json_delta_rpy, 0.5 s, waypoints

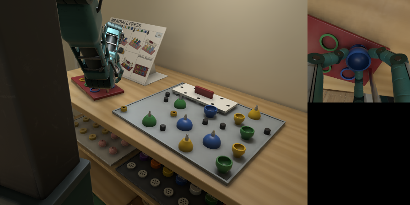R 560 201 52, 0 0 -100, -65 -76 0, 43, tips 0 -31 152, 25 15 152, -25 15 152. Base. Camera -317 -308 468, 84 28 -47, 33 -94 3

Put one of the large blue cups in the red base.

{"arm": {"position": {"x": 0.0, "y": 0.1, "z": -5.1}, "grip": 0.34, "thumb": {"thumb_x": 0.0, "thumb_y": -3.2, "thumb_z": 0.2}, "index": {"index_x": 3.5, "index_y": 1.9, "index_z": 0.4}, "middle": {"middle_x": -3.5, "middle_y": 1.9, "middle_z": 0.4}}, "base": {"forward": -0.1, "left": 0.0, "turn_left": 0.0}}
